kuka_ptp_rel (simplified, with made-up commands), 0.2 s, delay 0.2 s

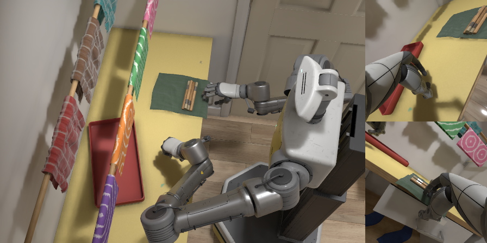R joints -32 27 -22 128 -33 -25 48, 409 -264 757, 56 6 -83, 82 8 56, 49, tips 13 18 134, 25 83 135, 6 84 135, -11 84 131. L joints 75 49 -108 134 16 -68 103, 488 58 814, 0 0 -100, -93 38 0, 10, tips 17 -32 122, 18 -70 123, 7 -47 80, -11 -43 71. Torso joints 676. Base. Camera 265 745 2441, 13 -46 -88, -96 -27 0

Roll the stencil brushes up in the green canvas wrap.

R: PTP_REL {A1 -0.29, A2 -5.42, A3 2.79, A4 -2.65, A5 -2.81, A6 5.96, A7 -0.92}
R: GRIP(32.5)
R: SET_index({index_x 0.0, index_y -2.4, index_z 0.0})
R: SET_middle({middle_x 0.0, middle_y -2.7, middle_z 0.0})
R: SET_ring({ring_x 0.0, ring_y -1.7, ring_z 0.0})
L: GRIP(10.7)
